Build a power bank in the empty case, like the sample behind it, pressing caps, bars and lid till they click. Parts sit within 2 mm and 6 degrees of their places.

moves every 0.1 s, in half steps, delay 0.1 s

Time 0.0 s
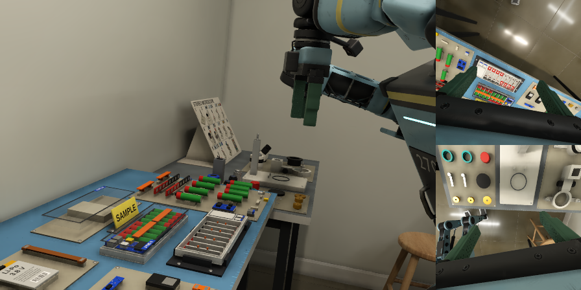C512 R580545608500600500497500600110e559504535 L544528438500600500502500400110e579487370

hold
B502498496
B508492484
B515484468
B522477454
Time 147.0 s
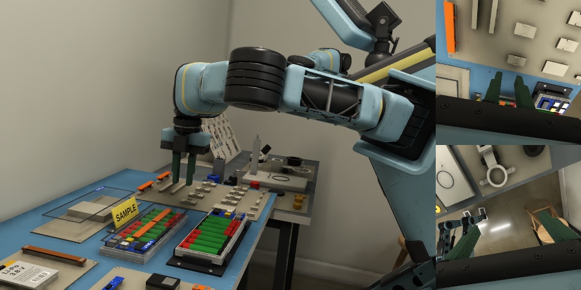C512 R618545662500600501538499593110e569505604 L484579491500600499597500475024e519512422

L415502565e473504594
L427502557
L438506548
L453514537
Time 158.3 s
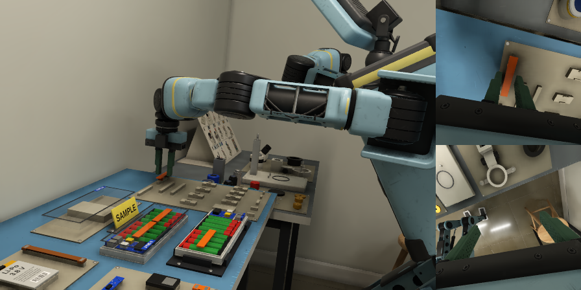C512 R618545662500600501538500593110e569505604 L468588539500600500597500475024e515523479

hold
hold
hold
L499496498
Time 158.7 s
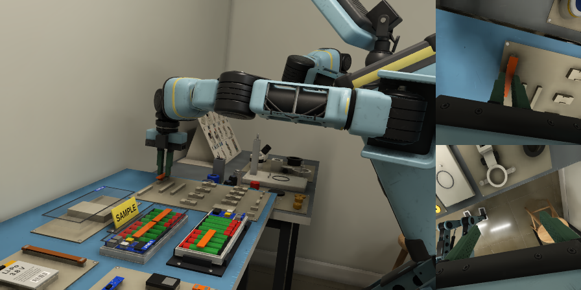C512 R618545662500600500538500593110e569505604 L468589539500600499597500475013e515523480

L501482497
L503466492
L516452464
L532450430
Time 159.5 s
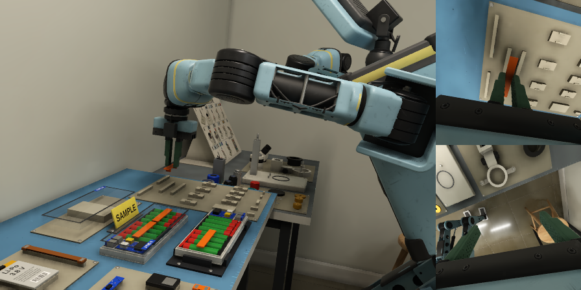C512 R618545662500600500538500593110e569504604 L477577520499600500597501475013e512511453

L552500388
L552502388
L550500389e543498388
L550500389
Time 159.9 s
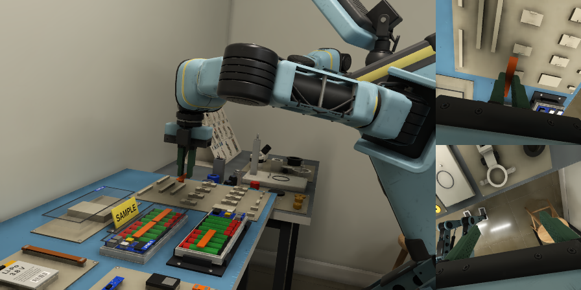C512 R618545662500600500538500593110e569504604 L488577496499600500597501475013e517511426

L550500389
L550502389
L548502394
L544500405
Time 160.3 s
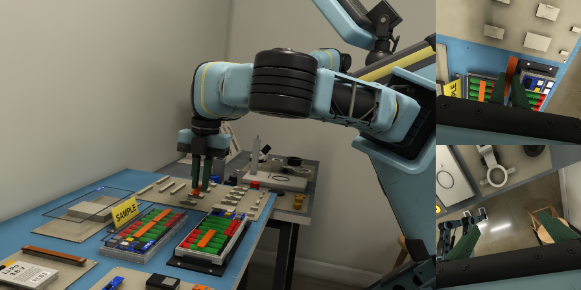C512 R618545662500600500538500593110e569504604 L499577472499600500597501475013e531513402

L539502416
L531506429
L524514447
L516522464
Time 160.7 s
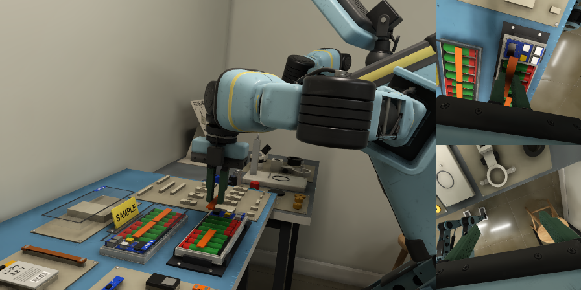C512 R618545662500600500538500593110e569504604 L508578453500600500597500475013e547520387

L509524481
L503520492
L499512498
hold
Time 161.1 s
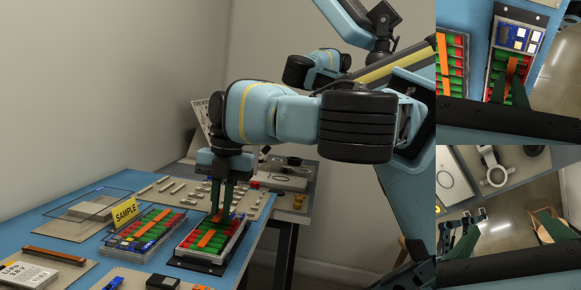C512 R618545662500600500538500593110e569504604 L511583448500600499597500475013e552523384

hold
hold
L501502502
L501504502
L501508502
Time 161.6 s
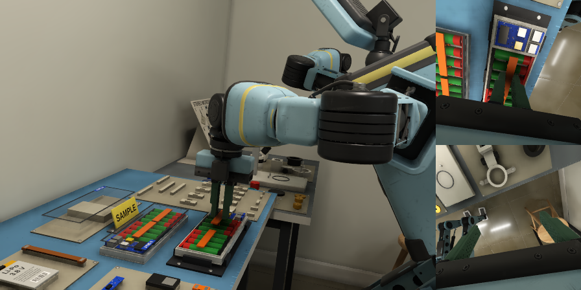C512 R618545662500600501538499593110e569504604 L511583448500600499597500475013e552523384

L500510500
L500510500
L500510500
L500508500
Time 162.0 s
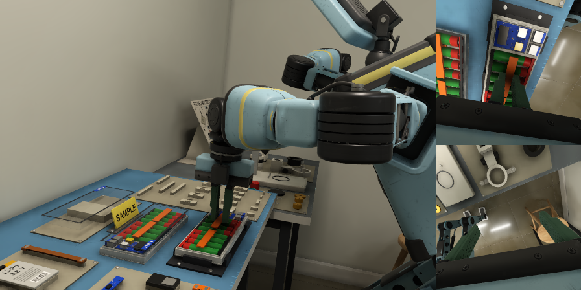C512 R618545662500600501538499593110e569504604 L511586448500600499597500475013e551523384

hold
L500502500
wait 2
L500502500500500500510
L500502500500500500507
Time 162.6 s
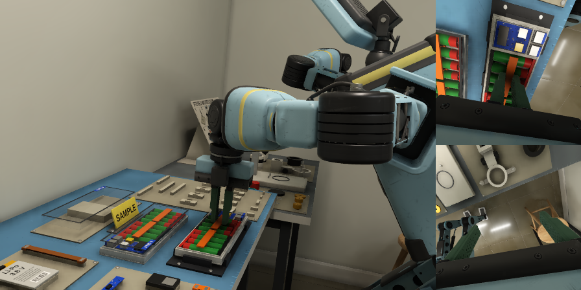C512 R618545662500600500538500593110e569504604 L511586448500600499597500475013e551523384

hold
hold
L500496500
L500488500
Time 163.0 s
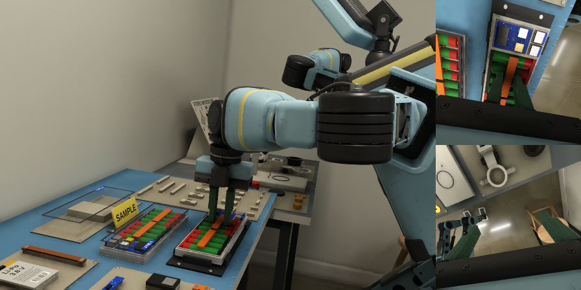C512 R618545662500600501538500593110e569504604 L511586448500600499597500475020e551523384

L500488500500500500480
L500494500
hold
hold
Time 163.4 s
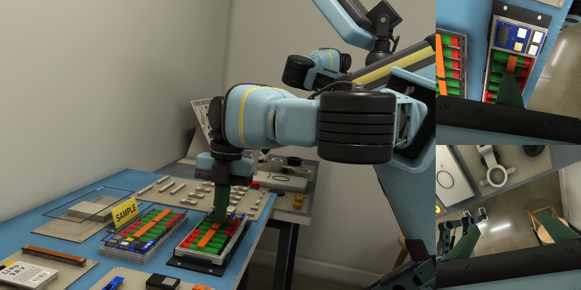C512 R618545662500600500538500593110e569504604 L511585448500600499597500475000e551523384

L500504500
L500512500
L500522500
L499528498
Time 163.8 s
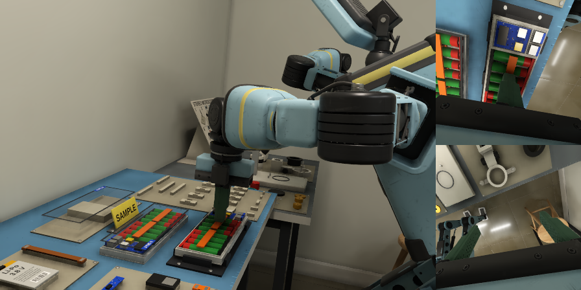C512 R618545662500600500538500593110e569504604 L511586448500600499597500475000e551523384

L499532498
L499532498501500497500
hold
hold
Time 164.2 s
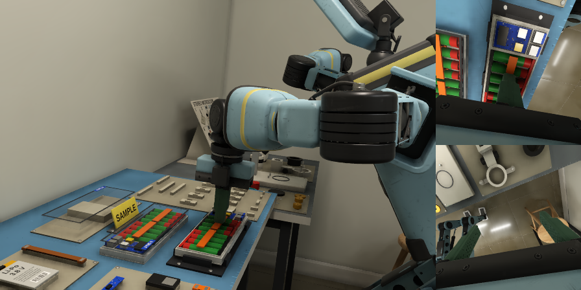C512 R619545662500600500538500593110e569504604 L511586448499600500597501475000e551523384

hold
L497500499
L487470501500500500540
L452460511501500502540
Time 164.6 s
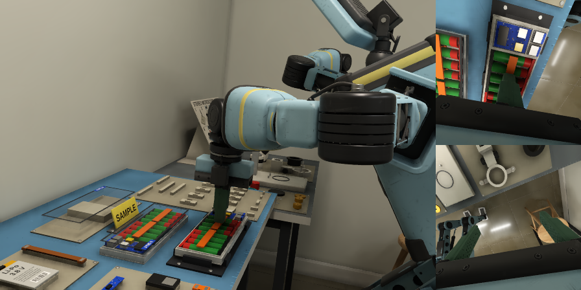C512 R618545662500600500538500593110e569505604 L510585448500600500597500475000e551523384

Re500502500 L417472520500500500540e445468538
L393488527500500500540e431464556
L381496528500500500540e427470566
L380500526500500500540e429480572
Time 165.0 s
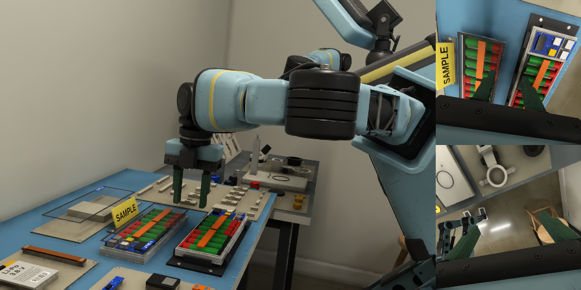C512 R618545662500600500538499593110e569505604 L491580453500600500597500475054e541518391

L381500528501500502538e431484580
L383500527e435490585
L386500526e440498589
L399500524e450502587
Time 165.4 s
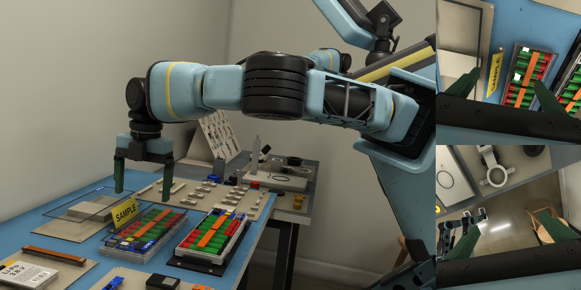C512 R618545662500600501538499593110e569505604 L465579458500600500597500475099e526514409

L411502521
L424500517
L440502514
L462510509
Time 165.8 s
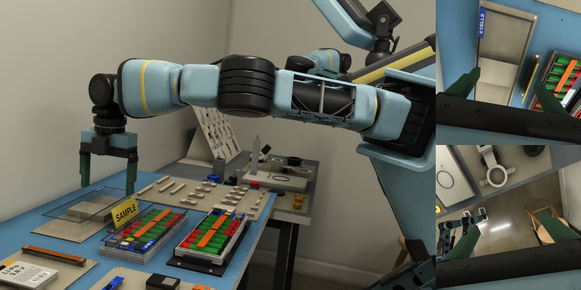C512 R618545662500600501538499593110e569505604 L447579462500600500597500475099e516516428

L480516505
L492514502
L498508501500500500500
L499504498
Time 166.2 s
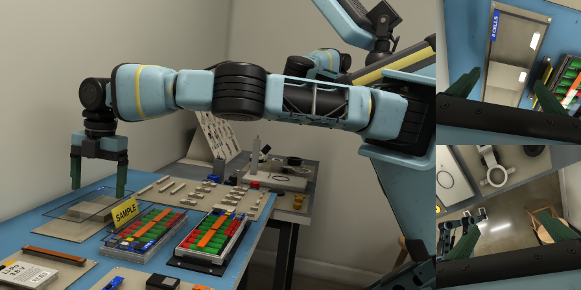C512 R618545662500600501538499593110e569505604 L442582463500600500597500475099e514518435

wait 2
L500500500
L500502500
L500512500
L501522502
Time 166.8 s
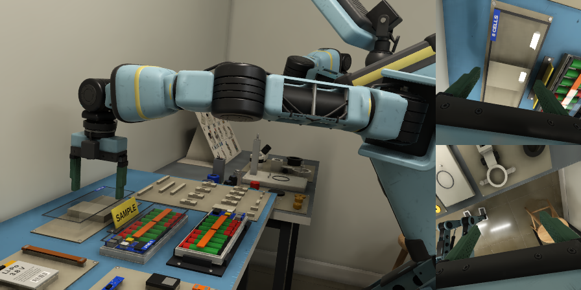C512 R618545662500600500538500593110e569505604 L442582463500600500597500475099e514519436

L501522502
L500518500
L500512500
L500506500
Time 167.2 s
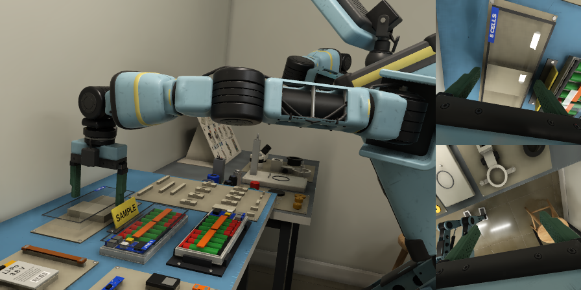C512 R618545662500600500538500593110e569505604 L442587463500600500597500475099e513521436

L500502500
L500502500500500500482
hold
hold
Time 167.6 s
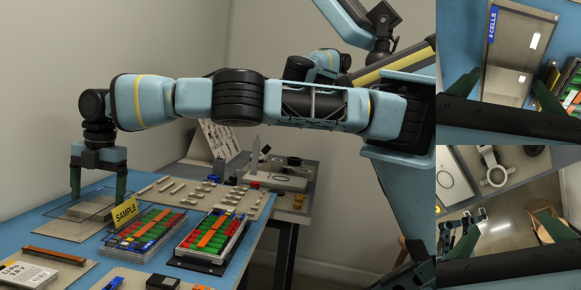C512 R618545662500600500538500593110e569505604 L442588463500600500597500475092e513521436

hold
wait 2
L500486500
L504470500
L523458494
